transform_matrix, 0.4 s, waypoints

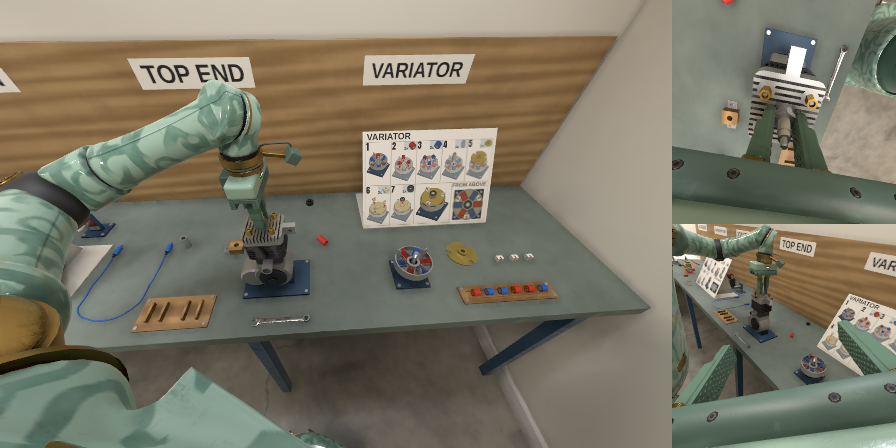R 353 -235 352, 25 96 -12, 91 -19 36, 110. L 403 329 226, 0 0 -100, -89 -46 0, 20. Base. Camera 145 35 562, 65 30 -70, 43 -90 0
right matrix: -0.325 0.913 0.246 0.353 0.197 -0.189 0.962 -0.235 0.925 0.361 -0.118 0.352; gripper: 0.110
left matrix: 0.462 -0.887 -0.001 0.403 -0.887 -0.462 -0.002 0.329 0.001 0.002 -1.000 0.226; gripper: 0.020
base: 0.000 0.000 0.000

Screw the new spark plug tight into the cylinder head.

left matrix: 0.463 -0.887 -0.001 0.404 -0.887 -0.463 -0.002 0.329 0.001 0.002 -1.000 0.226; gripper: 0.035
